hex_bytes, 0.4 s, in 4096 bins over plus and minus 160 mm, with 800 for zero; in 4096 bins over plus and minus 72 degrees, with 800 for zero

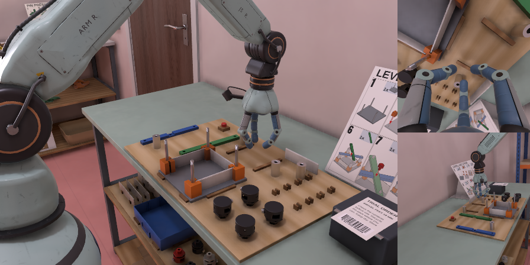R 141 429 850, -4 100 -2, 83 4 56, 31, tips 0 -24 146, 20 12 146, -20 12 147. Base. Camera 517, -1 42 91, 100 3 0

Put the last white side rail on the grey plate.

581BB88557D77F8814C7E800800800800800800800800800800800800
